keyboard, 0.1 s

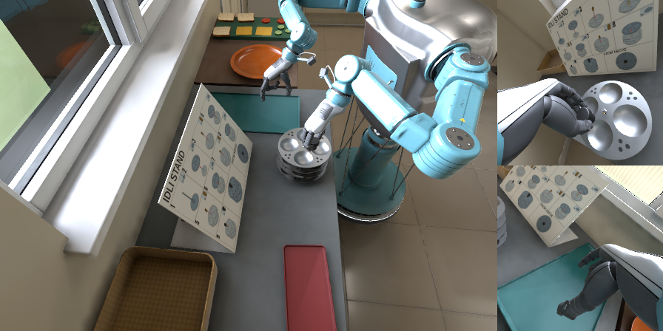R 74 704 858, 3 99 -16, -98 -1 -21, 52, tips 18 -4 123, 21 93 125, 6 34 76. L 173 643 574, 8 99 7, 72 -10 68, 24, tips 16 -29 124, 24 -67 125, 7 -67 125. Base. Camera 810, -3 80 60, 100 3 0

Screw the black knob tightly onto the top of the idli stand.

R> x1 L> a1 w1 x15
